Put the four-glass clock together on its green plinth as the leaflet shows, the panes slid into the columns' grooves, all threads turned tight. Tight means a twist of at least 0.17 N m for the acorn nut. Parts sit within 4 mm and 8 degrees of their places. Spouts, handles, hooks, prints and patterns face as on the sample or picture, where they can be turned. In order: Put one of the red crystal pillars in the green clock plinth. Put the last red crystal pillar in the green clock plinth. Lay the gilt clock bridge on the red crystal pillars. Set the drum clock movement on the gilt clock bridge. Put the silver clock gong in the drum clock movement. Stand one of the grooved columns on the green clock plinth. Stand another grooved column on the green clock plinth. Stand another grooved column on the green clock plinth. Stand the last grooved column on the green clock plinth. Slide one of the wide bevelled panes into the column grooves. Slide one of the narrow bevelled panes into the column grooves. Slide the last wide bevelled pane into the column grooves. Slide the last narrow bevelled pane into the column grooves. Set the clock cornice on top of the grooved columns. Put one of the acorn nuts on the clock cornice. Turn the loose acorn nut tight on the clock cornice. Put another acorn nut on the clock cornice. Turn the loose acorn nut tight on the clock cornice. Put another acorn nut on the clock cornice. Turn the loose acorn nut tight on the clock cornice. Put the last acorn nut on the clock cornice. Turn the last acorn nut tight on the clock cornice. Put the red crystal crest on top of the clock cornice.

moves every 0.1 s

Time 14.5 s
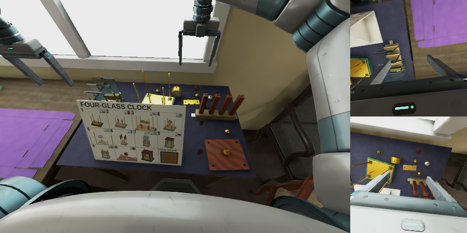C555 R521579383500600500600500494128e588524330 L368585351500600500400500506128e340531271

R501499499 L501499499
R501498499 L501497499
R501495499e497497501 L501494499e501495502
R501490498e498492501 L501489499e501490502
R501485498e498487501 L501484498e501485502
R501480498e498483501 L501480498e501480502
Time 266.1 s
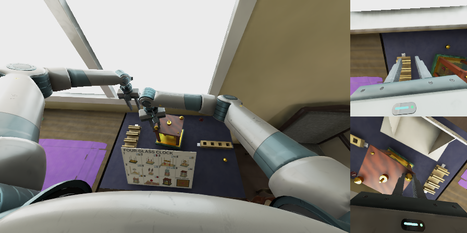C555 R469660340500600500401500486024e553597326 L425668384500600500600500505046e379561324

R502499500500566501500
R502499499500567500500
R502499499501567500500
R502499499501567500500
R502499499501562500500
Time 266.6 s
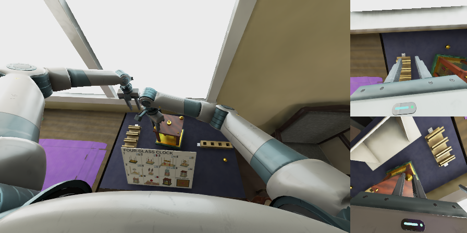C555 R469660340500600500437500578024e551607320 L425668384500600500600500505046e379561324

R502499499501543500500
R502499499501522500500
hold
hold
hold
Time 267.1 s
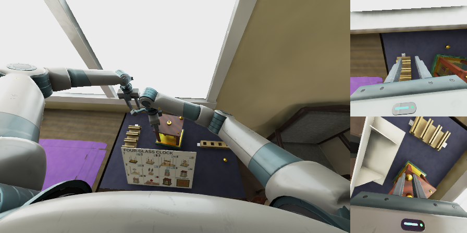C555 R469660340500600500471500596024e550611318 L425668384500600500600500505046e379561324

R501499499
hold
hold
hold
R501499499501500500500
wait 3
R501499499501496500513
R501499499500477500500
R501499499500456501500e509472519
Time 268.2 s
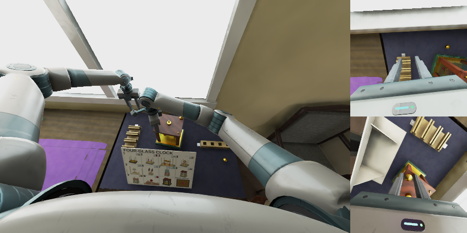C555 R469661339500600500464500593037e550610318 L425668384500600500600500505046e379561324

R501499499500442501500
R501498499500437501500
R501499499500436500500
R501498499500436500500
R501499499500436500500
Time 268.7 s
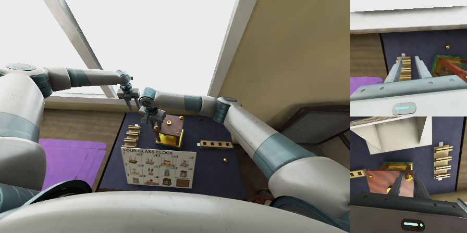C555 R469660340501600500403500525037e553597326 L425667384500600500600500505046e379561324

R501499498500436501500
R501499499500436501500
R501498499500436501500
R501498498500436500500
R500499499500436500500
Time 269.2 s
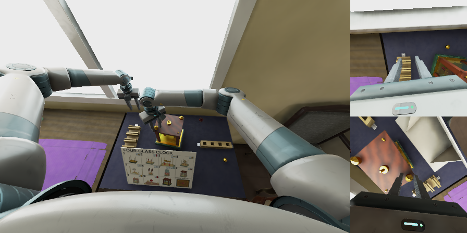C555 R469660340500600500426500432037e554588330 L425667384500600500600500505046e379561324

R500499499500436500500
R500499499499436500500
R501499498500436500500
R501499498500436500500
R501498499500436501500
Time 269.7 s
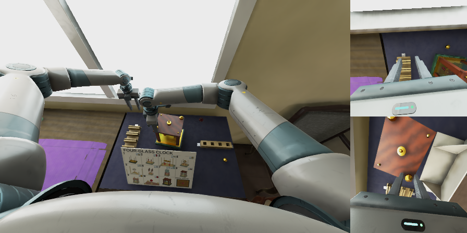C555 R469660339500600500516500401037e553580332 L425667384500600500600500505046e379561324

R501498499499436500500
R501499499500436500500
R501499498500436500500
R501499498500436500500
R501499499500436500500
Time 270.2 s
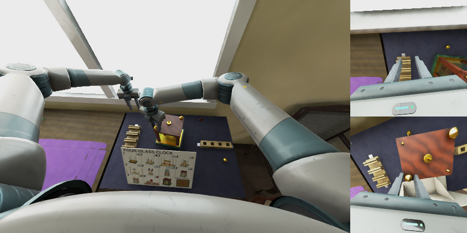C555 R469660339500600500592500460037e552574334 L425667384500600500600500505046e379561324

R501499499500436500500
R501499499500436500500
R500499499500435500500
R500499498500435500500
R501499499500436500500
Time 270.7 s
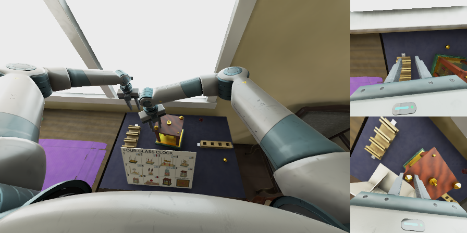C555 R469660339500600500583500555037e550570335 L425667384500600500600500505046e379561324

R501498499500440500500
R501499499500458500500
hold
hold
R501498499500499500500
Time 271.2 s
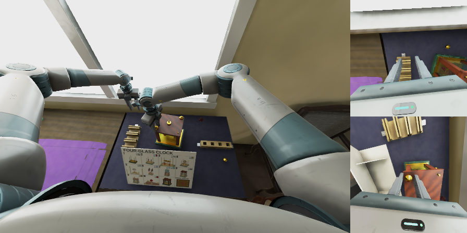C555 R469660339500600500540500591037e550567335 L425667384500600500600500505046e379561324

hold
hold
R501499498500522500463
R501499498500544500500
R501500499500559500500
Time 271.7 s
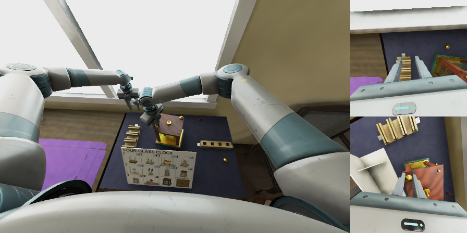C555 R469660339500600500560500580024e550568335 L425667384500600500600500505046e379561324

R501500498500563500500
R501500498500564500500
R501500498500564500500
R501500498500564500500
R501500498500564500500
